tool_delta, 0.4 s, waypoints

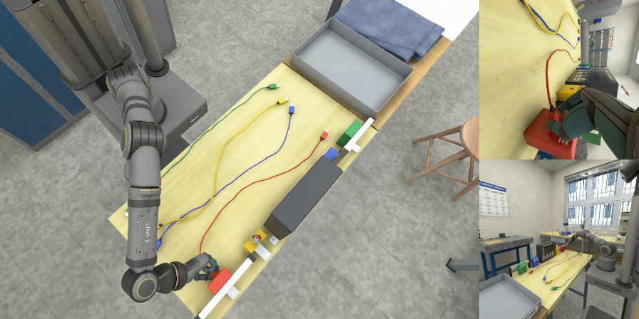R -54 825 -10, 47 79 -39, 63 1 78, 3, tips 17 30 103, 14 54 106, 6 38 53. Base. Camera 1695, 2 93 37, 100 -2 0

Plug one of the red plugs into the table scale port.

R503503498504499503497t500530484i506465480m500500500 B500500500
